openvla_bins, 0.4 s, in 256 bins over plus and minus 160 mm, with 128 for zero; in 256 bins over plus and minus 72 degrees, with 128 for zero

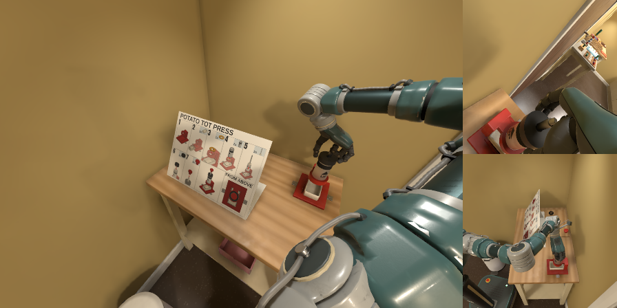R 343 8 568, 1 77 64, 96 17 -22, 60, tips 15 8 124, 24 82 125, 6 84 127, -10 43 56, -22 42 51. Base. Camera 563, 0 -77 -64

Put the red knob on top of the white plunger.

128 122 124 128 128 128 177 128 133 128 128 128 128 128 127 127 128 127 133 129 127 132 128 128 128
